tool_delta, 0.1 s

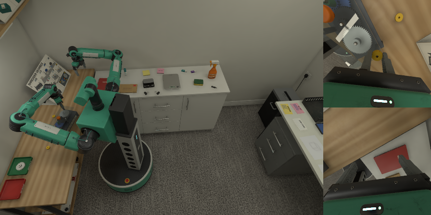R -751 1192 1362, -1 100 0, 28 0 96, 110. L -851 1267 1005, 0 100 0, -66 0 75, 26. Base. Camera 1406, 0 79 61, 100 0 0

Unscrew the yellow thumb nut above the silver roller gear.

R500500500 L500500500500500500510 B500500500
